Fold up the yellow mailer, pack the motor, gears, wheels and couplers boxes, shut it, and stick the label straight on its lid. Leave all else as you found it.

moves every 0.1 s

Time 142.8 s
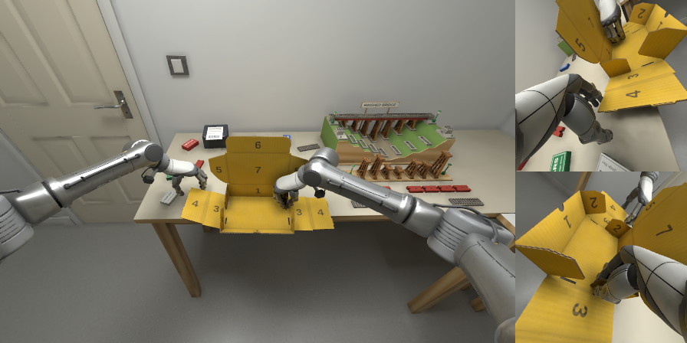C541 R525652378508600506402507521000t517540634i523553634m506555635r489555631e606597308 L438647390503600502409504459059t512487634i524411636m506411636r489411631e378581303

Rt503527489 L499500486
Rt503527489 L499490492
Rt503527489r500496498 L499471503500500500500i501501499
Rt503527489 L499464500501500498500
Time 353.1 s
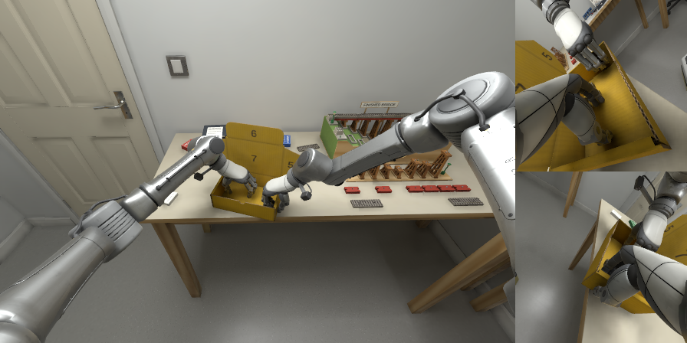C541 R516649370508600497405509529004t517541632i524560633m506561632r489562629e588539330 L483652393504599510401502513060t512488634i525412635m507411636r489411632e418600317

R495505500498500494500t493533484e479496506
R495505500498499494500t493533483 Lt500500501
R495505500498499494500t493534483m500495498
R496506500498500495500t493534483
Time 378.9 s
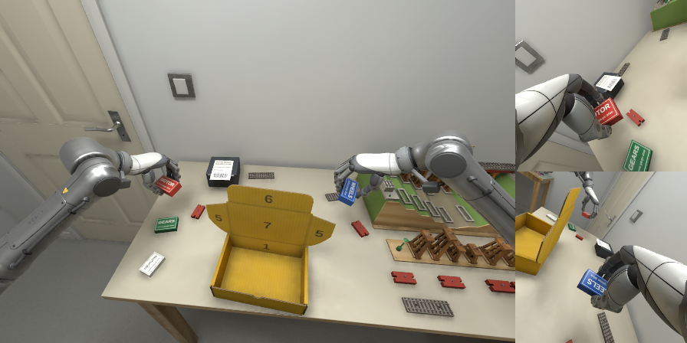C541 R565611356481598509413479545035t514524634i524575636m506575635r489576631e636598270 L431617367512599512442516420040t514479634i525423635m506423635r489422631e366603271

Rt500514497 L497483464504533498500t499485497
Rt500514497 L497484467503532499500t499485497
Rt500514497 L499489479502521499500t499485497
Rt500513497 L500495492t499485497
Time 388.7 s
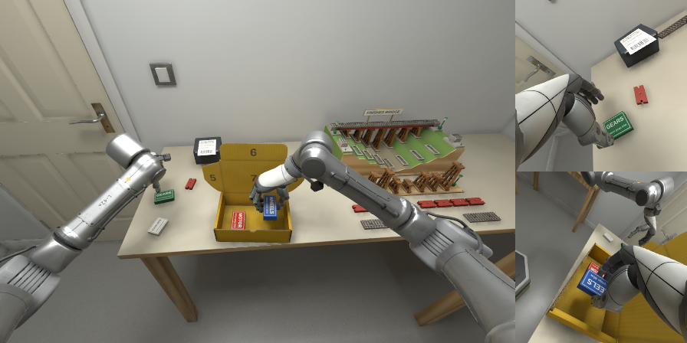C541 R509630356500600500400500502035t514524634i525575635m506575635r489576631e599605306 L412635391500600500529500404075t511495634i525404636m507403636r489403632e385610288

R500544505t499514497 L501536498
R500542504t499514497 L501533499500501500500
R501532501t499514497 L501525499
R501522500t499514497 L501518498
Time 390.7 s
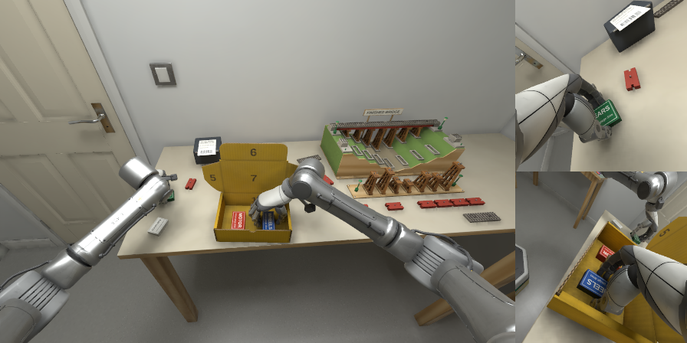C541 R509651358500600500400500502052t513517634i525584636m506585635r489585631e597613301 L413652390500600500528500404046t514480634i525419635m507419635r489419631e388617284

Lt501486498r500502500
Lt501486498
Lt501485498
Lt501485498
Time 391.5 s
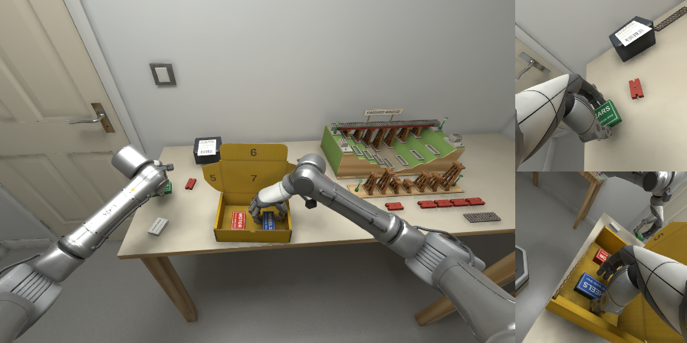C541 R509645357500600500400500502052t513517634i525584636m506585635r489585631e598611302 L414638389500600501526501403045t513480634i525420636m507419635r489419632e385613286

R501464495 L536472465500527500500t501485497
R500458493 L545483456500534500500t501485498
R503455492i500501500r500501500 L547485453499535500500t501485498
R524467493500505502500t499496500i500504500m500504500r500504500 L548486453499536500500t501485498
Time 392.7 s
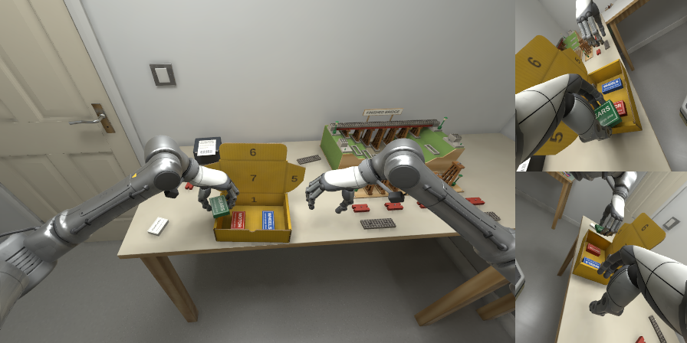C541 R549622350491600502404491528059t512513634i525588636m506589635r489589631e630601279 L474627356499600500403499476045t513481634i525420636m507419635r489419632e383601296

R499499499500500499500 L544499500500534499500t500485497
L529498499500522499500t500485497
L511498498500508499500t500485497
R498499498 Lt500485497
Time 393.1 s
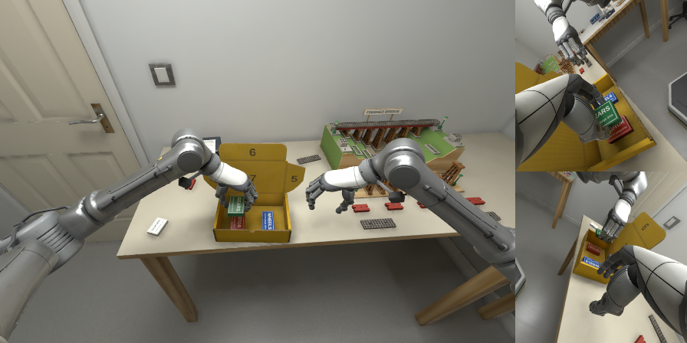C541 R549622350491600502404491528059t512513634i525588636m506589635r489589631e630600279 L484627355500600500400500502045t513480634i525420636m507419635r489419632e392597306

Lt500485497
Lt500485497
Lt500485498
Lt500485498
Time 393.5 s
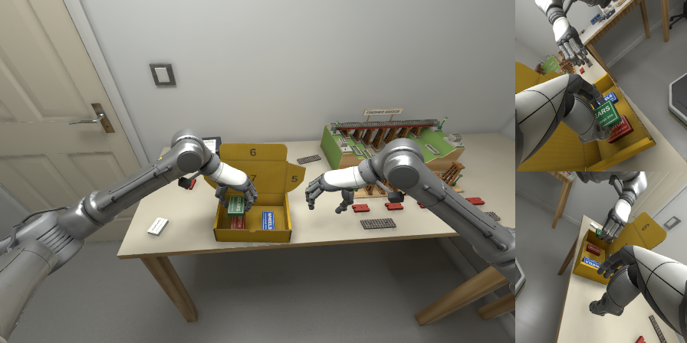C541 R549622350492600502404491528059t512513634i525588636m506589635r489589631e630600279 L484627356500600500400500502045t513481634i525420636m507419635r489419632e393597306

R499500500 L499500499t500485498
Lt500485497
R499499499 Lt500485497
Lt500485497
Lt500485497
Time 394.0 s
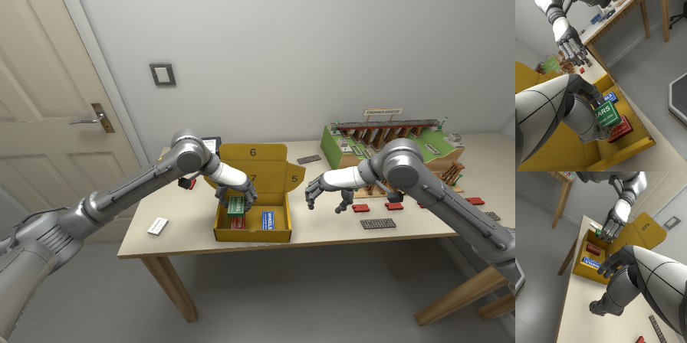C541 R548622350492600502404491528059t512513634i525588636m506589635r489589631e630601280 L484627356500600500400500502045t513480634i525420636m507419635r489419632e393597306

L499506501t500485497
L500522504t500485498
R499499499 L500532505t500485498
L500533504t500485498i499508498
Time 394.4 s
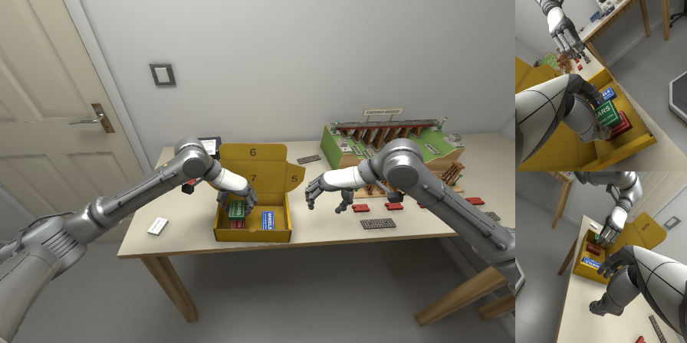C541 R548622350492600502404491528059t512513634i525588636m506589635r489589631e630601280 L484635357500600500400500502045t513481634i525420636m507419635r489419632e394601305

L500527503t500485497
L500520500t500485497m499504499
L499513498t500492499i500504500m500502500r500501500
L499505499t500499500i500501500m500501500r500501500
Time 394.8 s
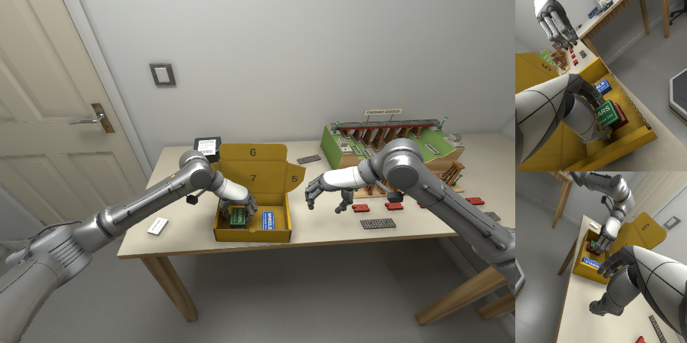C541 R548622350492600502404491528059t512513634i525588636m506589635r489589631e630601280 L484645358500600500400500502045t513481634i525420635m506420635r489419632e396605302

Lt500501500i500499500m500499500r500499500
Lr500499500
Lt500501500i500499500m500499500r500498500
Li500499500m500499500r500498500
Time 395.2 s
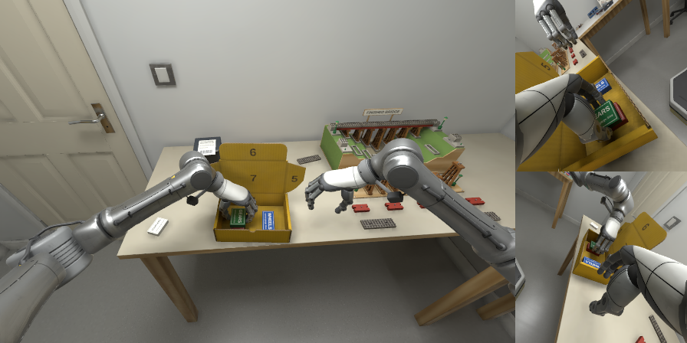C541 R548622350492600502404491528059t512513634i525588636m506589635r489589631e630601280 L484646358500600500400500502049t513483634i525418635m507418636r489418632e396605302

Lt499504500i500495500m500496500r500495500
Lt499506500i500492500m500493500r500492500
Lt499504500i500494500
hold
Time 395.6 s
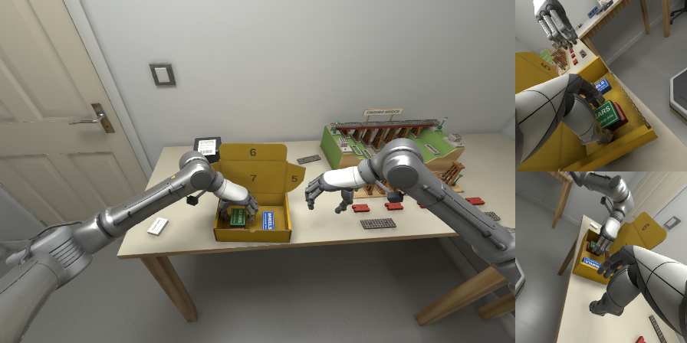C541 R548622350492600502404491528059t512513634i525588636m506589635r489589631e630601280 L484645358500600500400500502060t512488634i525411635m507412636r489411632e396605302

hold
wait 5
L499499498
hold
hold
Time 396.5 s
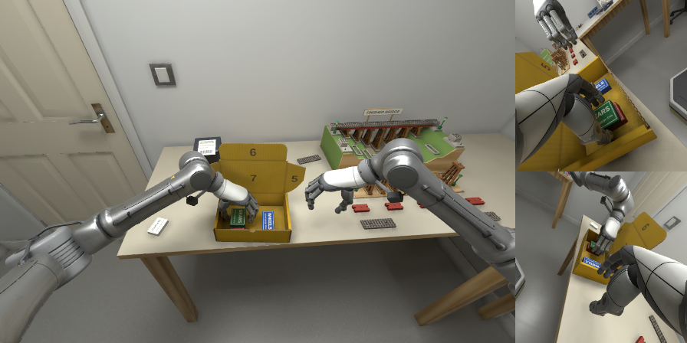C541 R548622350492600502404491528059t512513634i525588636m506589635r489589631e630601280 L484645358500600500400500502061t512488634i525411635m507411636r489410632e395605302

L500486499
L500472498
L500458494e498486509
L495454490500501500500i500499500m500499500
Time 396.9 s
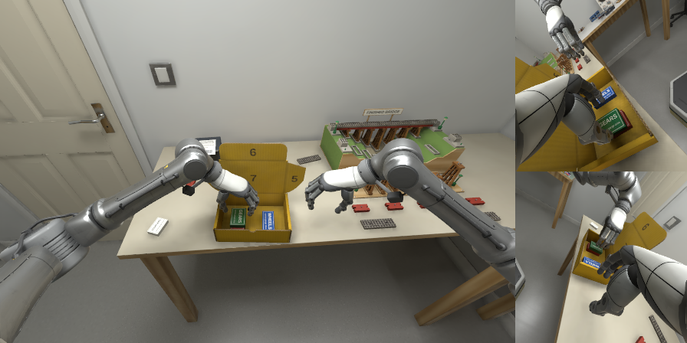C541 R548622350492600502404491528059t512513634i525588636m506589635r489589631e630601279 L484632357500600500400500502061t512488634i525411635m507411636r489410632e394601304

L472471492500503500500t500503500i500497500m500496500r500497500
L449492496499506500500
L437503499499507500500
L435505499499507500500
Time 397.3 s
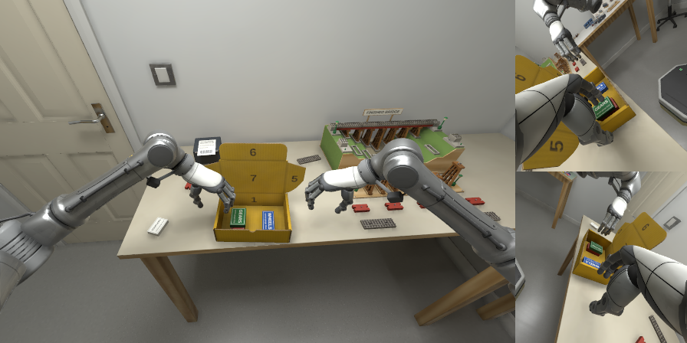C541 R548622350491600502404491528059t512513634i525588636m506589635r489589631e630601280 L463628356500600500401500511067t512491634i525408635m507407636r489407632e382595299

L436505498499507500500
L437505499500506501500
L437505499500506501500
L437505498499507501500
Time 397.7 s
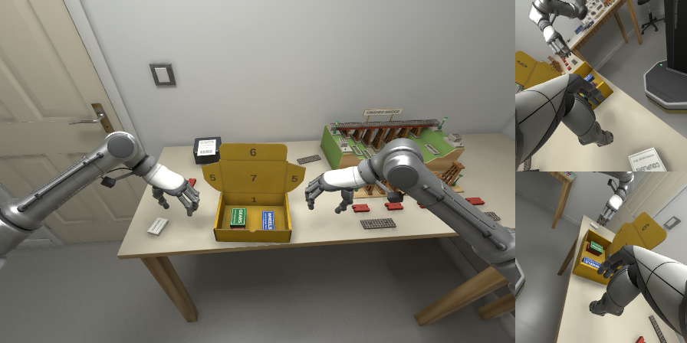C541 R548622350491600502404491528059t512513634i525588636m506589635r489589631e630601280 L439630356500600501402500519067t512491634i525408635m507407636r489407632e370590290

L437505499499507500500
L441504499500506500500
L463502498500504501500
hold
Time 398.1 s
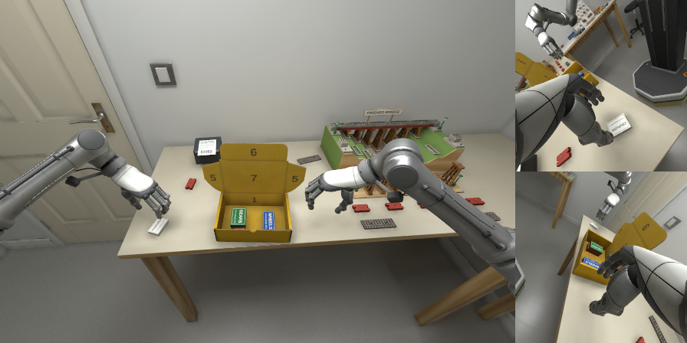C541 R549622350492600502404491528059t512513634i525588636m506589635r489589631e630601280 L416632356501600500404501528067t512491634i525408635m507407636r489407632e365586284

L499500499
hold
hold
hold
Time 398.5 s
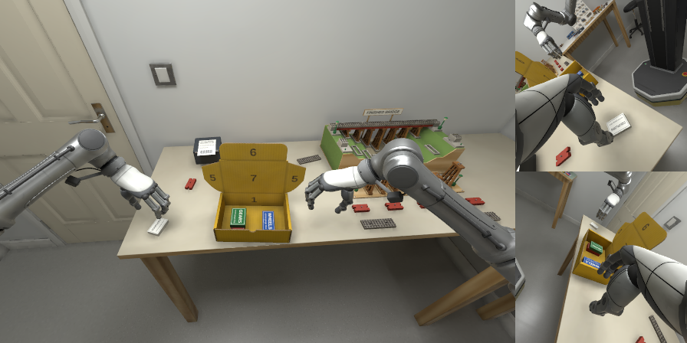C541 R548622350492600502404491528059t512513634i525588636m506589635r489589631e630601280 L416632356500600500404500528067t512491634i525408635m507407636r489407632e364586284

L500517499
L501534499
L501537499
L501532500
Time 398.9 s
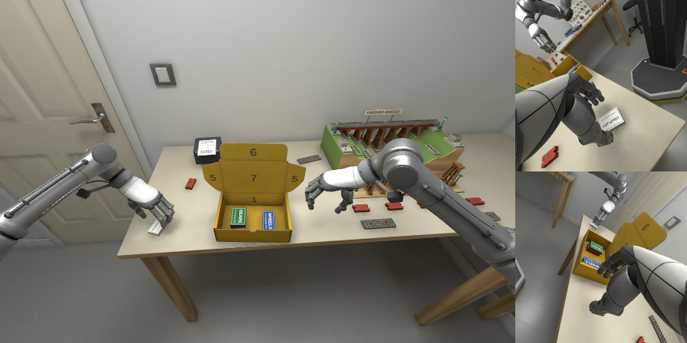C541 R548622350492600502404491528059t512513634i525588636m506589635r489589631e630601280 L416645356500600500404500528067t512491634i525408635m507407636r489407632e367591284

L500525499
L500517498
L500508499
hold
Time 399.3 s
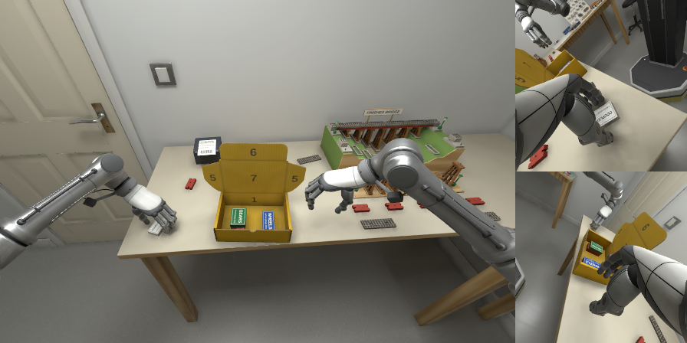C541 R548622350492600502404491528059t512513634i525588636m506589635r489589631e630601280 L416652356500600500404500528067t512491634i525408635m507407636r489407632e368595283

hold
Lt500498500i500502500m500502500r500501500
Lt501495500i500505500m500506500r500505500
Lt501491500i500509500m500509500r500508500
Lt502489500i500511500m500511500r500511500
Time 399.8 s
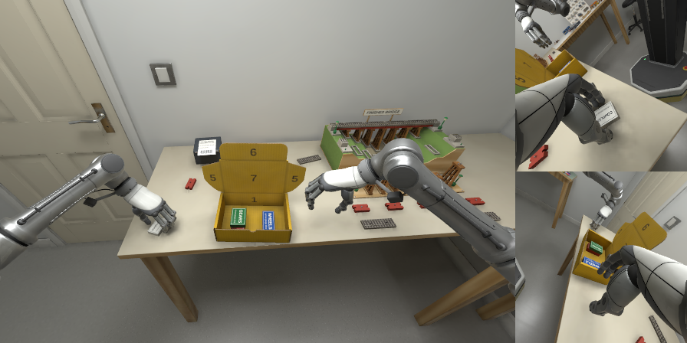C541 R548622350492600502404491528059t512513634i525588636m506589635r489589631e630601280 L416652356500600500404500528054t513485634i525415635m507414636r489413632e368595283

Lt502489500i500511500m500511500r500511500
Lt502490500i500507500r500511500
Lt501496500i500505500m500506500r500505500
Lt500502500i500501500m500501500r500505500
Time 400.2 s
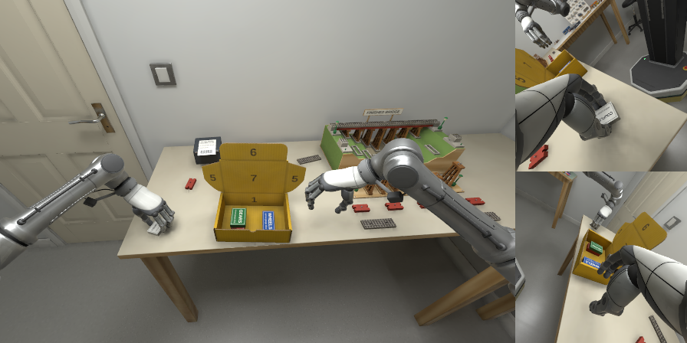C541 R548622350492600502404491528059t512513634i525588636m506589635r489589631e630601280 L416652356500600500404500528038t514477634i525423636m507423636r489423632e368595283

Lt500496499i499503499m500502499r500502499
Lt501490498i499505499m500502499r500503499
Lt501486497i499507498m500504498r500503499
Lt501487498r500502500
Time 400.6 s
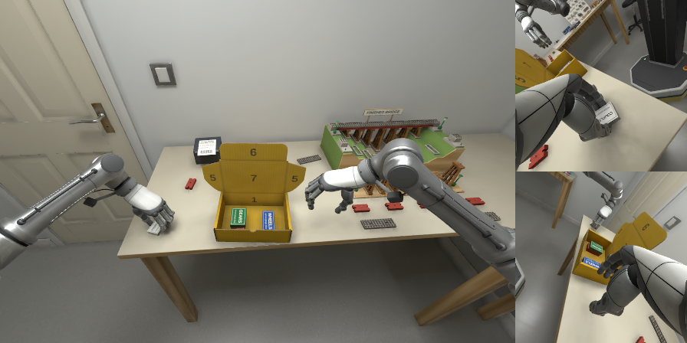C541 R548622350492600502404491528059t512513634i525588636m506589635r489589631e630601280 L416652356500600500404500528036t514476634i525424635m507424635r489425631e368595283

Lt501487498i500509499m500505499
Lt501487498r500503499
Lt500487497i499508499r500503499
Lt500486497
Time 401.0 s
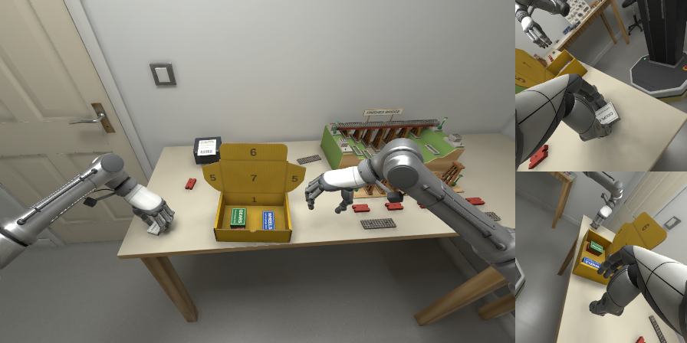C541 R548622350492600502404491528059t512513634i525588636m506589635r489589631e630601280 L416652356500600500404500528035t514476634i525425636m507425635r489425631e368595283

Lt500486497i499507498r500502500
Lt500486497
Lt500486497
L501499499t500486497
Lt500486497r500503499
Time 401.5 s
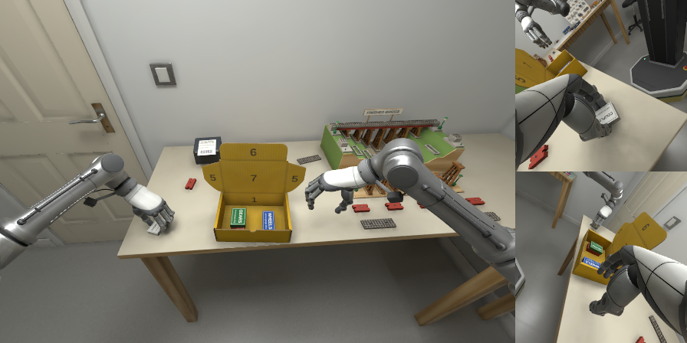C541 R548622350492600502404491528059t512513634i525588636m506589635r489589631e630601280 L416652356500600500404500528035t514476634i525425635m507425635r489425631e368595283

Lt500486497
Lt500486497
L500485499t500486497r500502500
L500460499t500486497
L512452498500499500500t500486497
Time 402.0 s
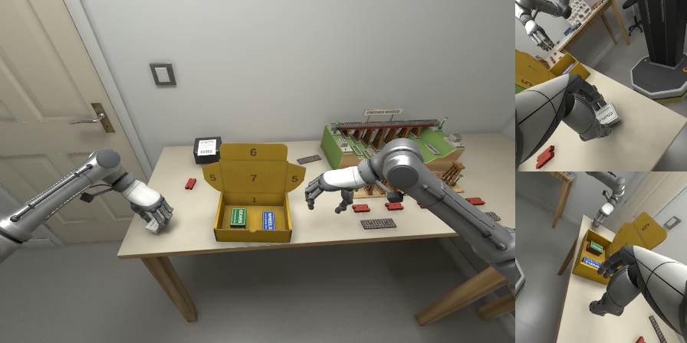C541 R549622350492600502404491528059t512513634i525588636m506589635r489589631e630601279 L416644356500600500404500528035t514476634i525425635m507425635r488426631e367592283

L534465498500497500500t500486497
L550479499500495500500t500486497r500502499
L558484500500495500500t500486497
L560486499500495499500t500486497
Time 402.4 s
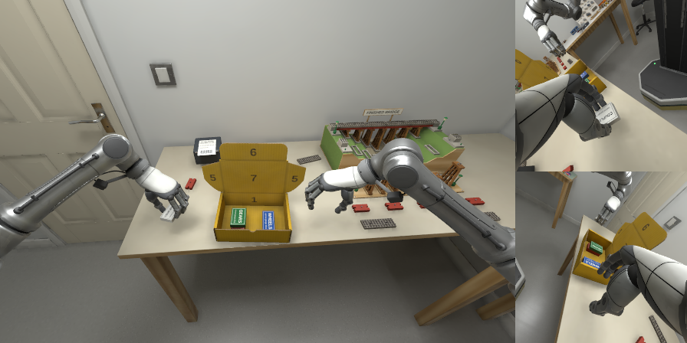C541 R549622350492600502404491528059t512513634i525588636m506589635r489589631e630601280 L432633356499600500403499522035t514476634i525425635m507425635r488426631e370591289

L560486499500494499500t500486497r500501500
L560487498500494499500t500486497
L560489498500494499500t500486497
L560493498500494499500t499487497
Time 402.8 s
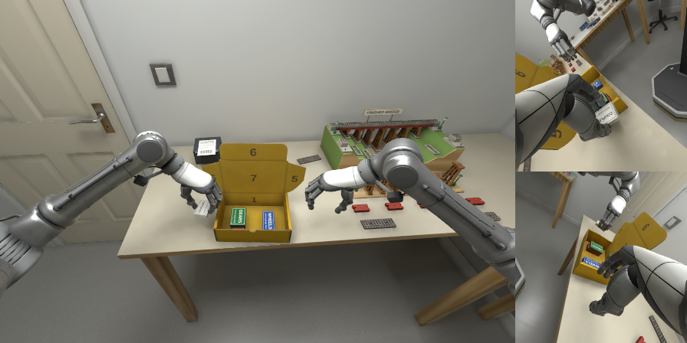C541 R548622350492600502404491528059t512513634i525588636m506589635r489589631e630601280 L462627355500600500401500513035t514476634i525425635m507425636r488427631e381594298

L560497499501494499500t499487497
L560498499501494500500t499487497
L561499499501494500500t499486497
L561500498501494499500t499486497
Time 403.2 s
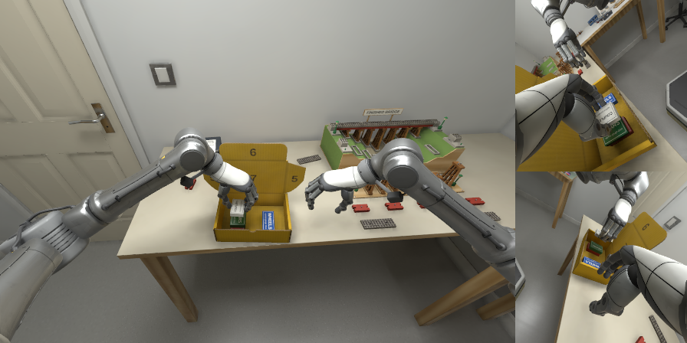C541 R548622350492600502404491528059t512513634i525588636m506589635r489589631e630601280 L485627355499600500400499505035t514476634i525425635m507425636r488427631e397598308

L561499498501494499500t499487497
L547499499500496499500t499487497
L521500499500498499500t499487497
L503500499t499486497
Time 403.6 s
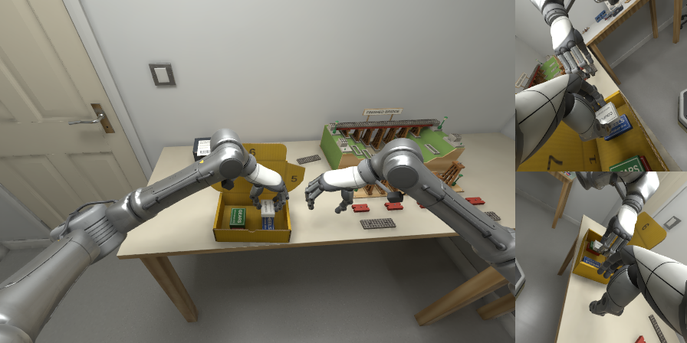C541 R548622350491600502404491528059t512513634i525588636m506589635r489589631e629600280 L508627355499600499400499498035t514476634i525425635m507425636r488427631e410600313

Lt499487497
Lt499487497
L499499500501500500500t499487497
L499502500t499487497
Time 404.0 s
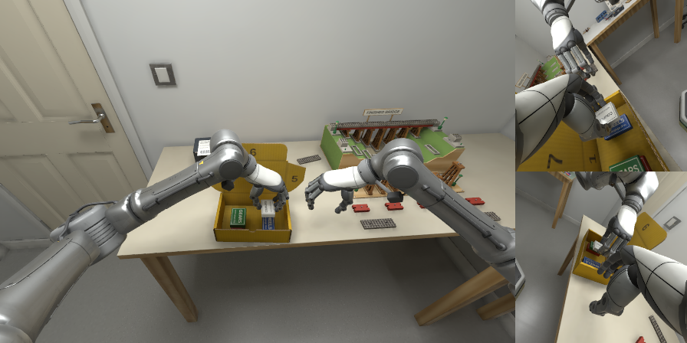C541 R548622350492600502404491528059t512513634i525588636m506589635r489589631e630601280 L508627355500600500400500497035t514476634i525425635m507425636r488427631e411600313

L499516502t499487497
L499531504t499487497
L499534504t499487497m499505498
L499531504t499487497
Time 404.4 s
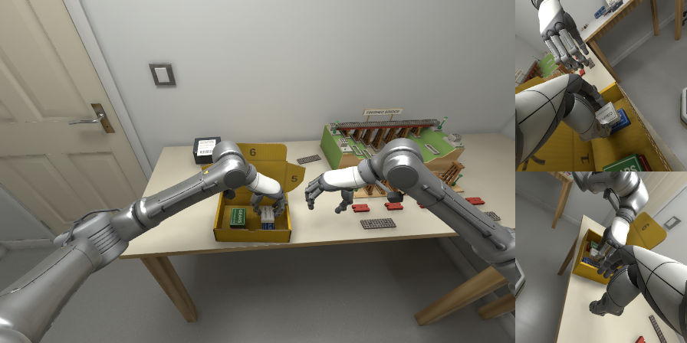C541 R548622350492600502404491528059t512513634i525588636m506589635r489589631e629601280 L508636356500600500400500497035t514476634i525425635m507425636r488427631e412605311

L499524502t499487497
L499517499t499490498i500505499m500503499
L499508498t500496500i500502500m500501500
L499502499t500501500i500499500m500499500r500499500
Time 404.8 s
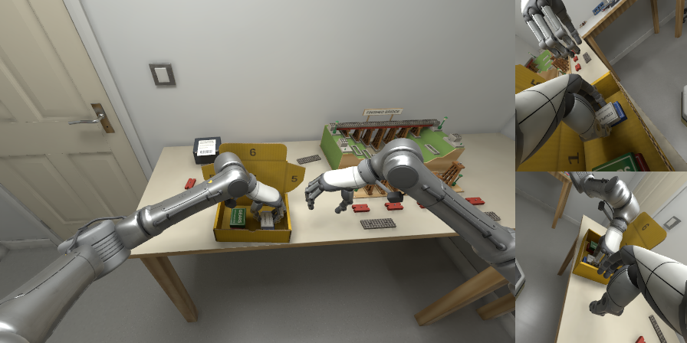C541 R548622350492600502404491528059t512513634i525588636m506589635r489589631e629601280 L508646357500600500400500497036t514477634i525425635m506425635r488427631e412608309

hold
Li500499500m500499500r500498500
Lt500500499i500499500m500498500
L499499499t500502500i500497500m500497500r500497500
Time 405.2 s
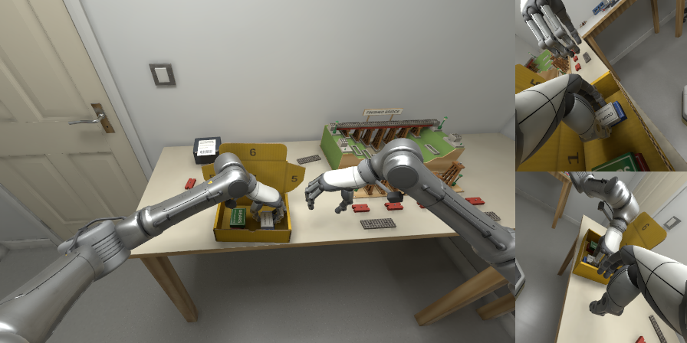C541 R548622350492600502404491528059t512513634i525588636m506589635r489589631e629601280 L508646357500600500400500497039t514479634i525424635m506423635r488425631e412608309

Lt499506500i500492500m500492500r500491500
Lt499507500i500492500r500489500
Lt499504500r500492500
Lt500501500m500497500
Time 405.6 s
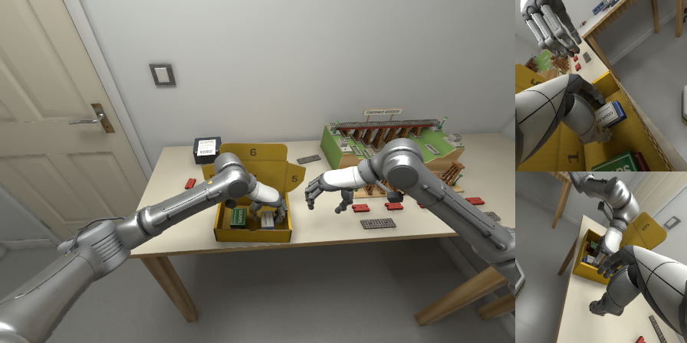C541 R548622350492600502404491528059t512513634i525588636m506589635r489589631e630601280 L508646357500600500400500497053t513485634i525416635m506416635r488415631e412608309

Lt500499500m501497500
hold
hold
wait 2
L499486499
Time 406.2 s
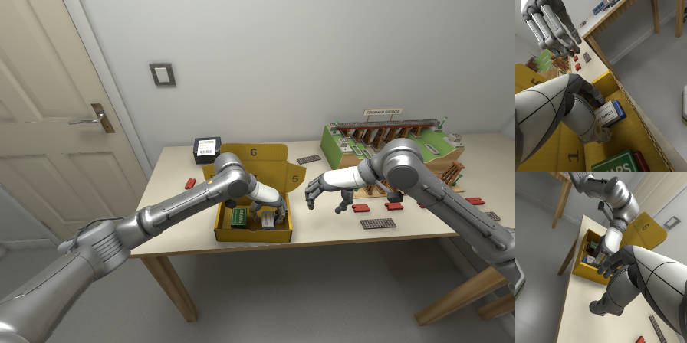C541 R548622350492600502404491528059t512513634i525588636m506589635r489589631e630601280 L508646357500600500400500497053t513484634i525415635m507414635r488414631e412608309

L499471498
L499457494m499501500
L498447491499500500500t500498501i500501500m499502500r500502500
L493439497497497498500t500497500i500502500m500501500
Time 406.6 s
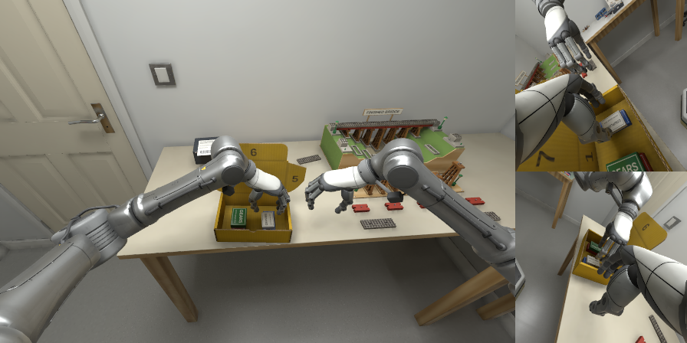C541 R548622350491600502404491528059t512513634i525588636m506589635r489589631e629601279 L508632356500600500400500497053t513484634i525415635m507414635r488414631e411601313

L488437505495495497500t500492500i500505500m500502500
L485435510494494496500t500499500i500501500
L485435510493493496500t500501500i500499500
L485435510493493496500
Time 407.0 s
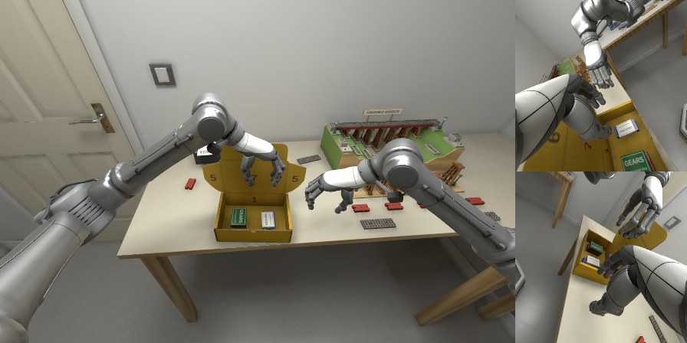C541 R548622350491600502404491528059t512513634i525588636m506589635r489589631e630601280 L503604358505600494401505489046t514479634i525418635m506416635r488416631e407587319

L485435509494494496500
L485435509494494496500t500501500
L483439511492492495500
L470462521487486491500
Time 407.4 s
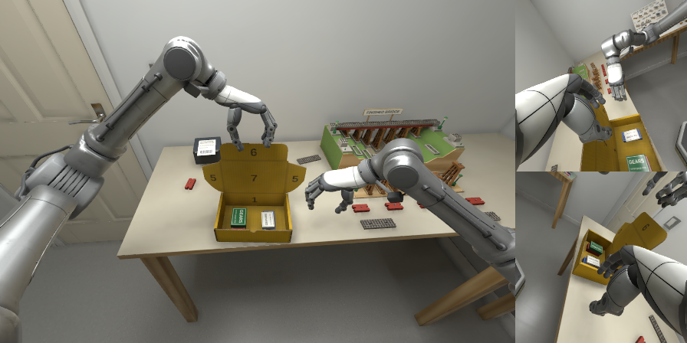C541 R548622350492600502404491528059t512513634i525588636m506589635r489589631e629601280 L496573363514598483403510476049t513482634i525416635m506416635r488416631e405572323

L456487531482480488500
L447500536479477486500
L446502536478476485500
L448503535478476485500
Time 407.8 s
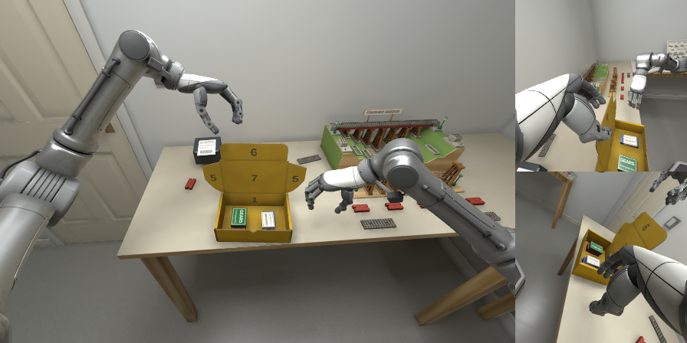C541 R548622350492600502404491528059t512513634i525588636m506589635r489589631e630601279 L477569378542583464419515443049t513482634i525416635m506416635r488416631e396575318

L451506533480477486500
L459520527483480489500
R496500499t500499500i500502500m500501500r500501500 L468536521486484491500
R474505500504498498500t499496500i500505500m500505500r500505500 L477553515490488493500
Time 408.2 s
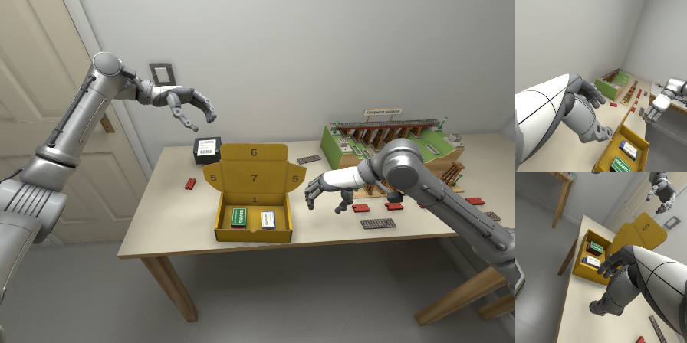C541 R548622350492600502404491528060t512513634i525588636m506589635r489589631e629601280 L460577391567563460443509418049t513482634i525416635m506416635r488416631e390582312

R450510502507497496500t499495500i500506500m500506500r500506500 L482563511493492495500
R438512502508496495500e458522530 L484567510494493496500
R436512501508496495500m500502500e454522529 L484567510494492496500
R437511501509496495500e452520527 L485566508494492496500
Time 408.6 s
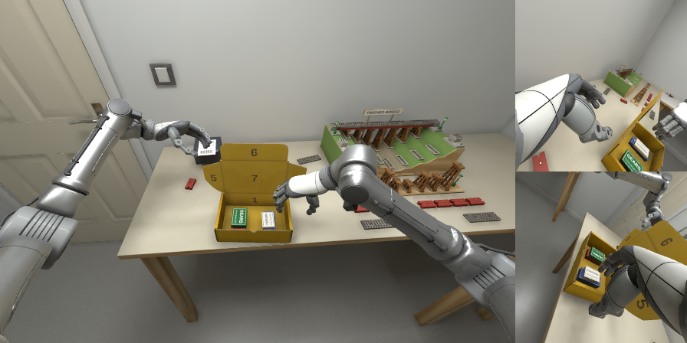C541 R524628351498599513403495522070t512508634i525594636m507594635r489595631e614609291 L453605396576552463454503411049t513482634i525416635m506416635r488416631e392595306

R442510500509496496500 L487561507494493497500
R464506499506497498500 L493537503
L499511500499499500500
R501500498
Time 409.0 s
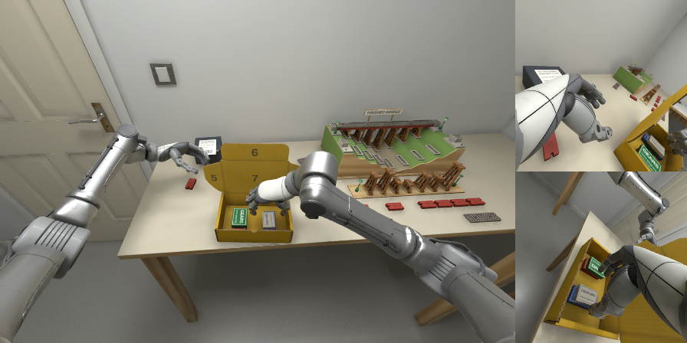C541 R508630352502598520402498518070t512508634i525594636m507594635r489595631e602613297 L449622398580547464460500408049t513482634i525416635m506416635r488416631e396600305

hold
hold
hold
R501499500 L501499499501500500500
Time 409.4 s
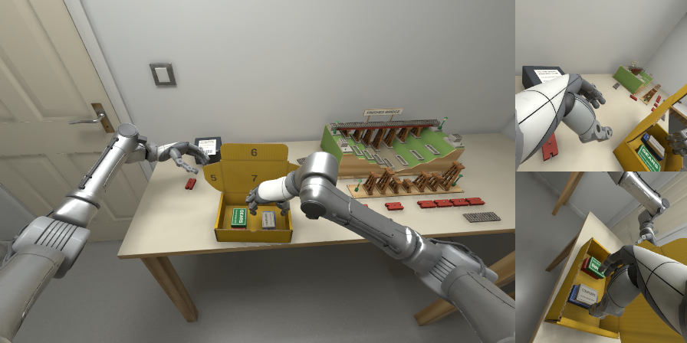C541 R508631352501598521402498518070t512508634i525594636m507594635r489595631e601614297 L449622399580548464460499408049t513482634i525416635m506416635r488416631e395600306

R503501499 L505498497
R503513499 L515498494
R502526499 L524498491
R501532499 L528499489
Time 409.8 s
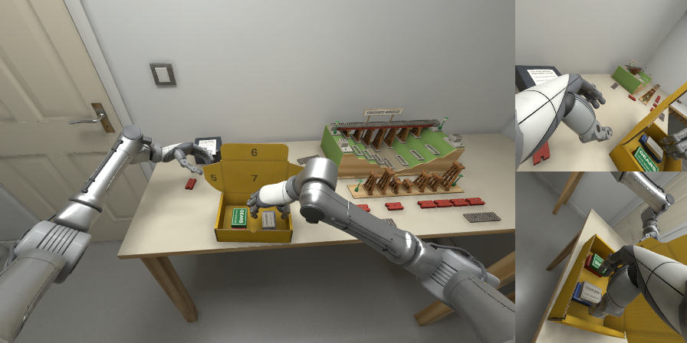C541 R509637353501598521402498518070t512508634i525594636m507594635r489595631e602616295 L455622397580548465460500408049t513482634i525416635m506416635r488416631e396603304

R500532498 L527499490
R500529498 L516499494
R501526499 L505498497
R500520499
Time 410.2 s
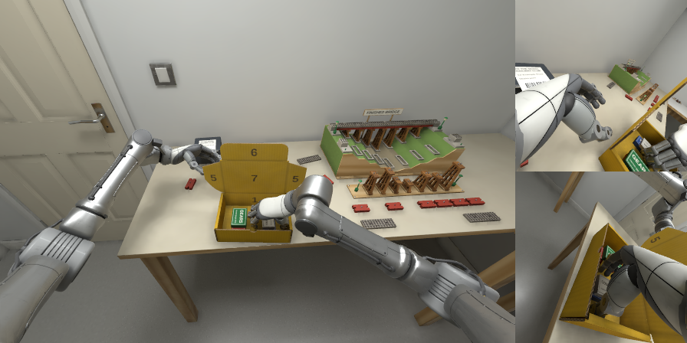C541 R509650353501598521402498518070t512508634i525594636m507594635r489595631e601621289 L462622394580548465460500408049t513482634i525416635m506416635r488416631e397605302

R500515499 L500499499
R501509499
hold
hold
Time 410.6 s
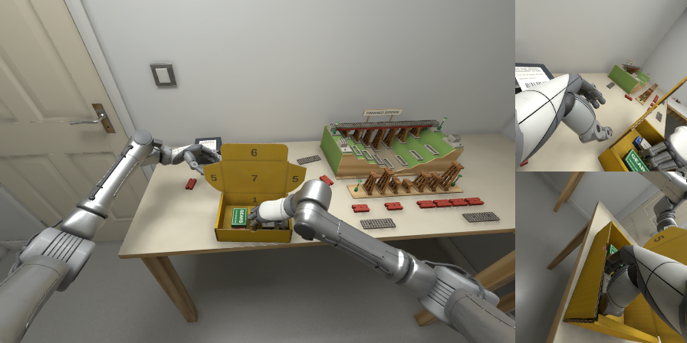C541 R508652353500598522402496517070t512508634i524593635m507594635r489595631e601622289 L462622395580548465460500408049t513482634i525416635m506416635r488416631e397606303

hold
hold
Ri501502500
hold
Ri501503500
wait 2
Ri501503501 L499498487505499500500
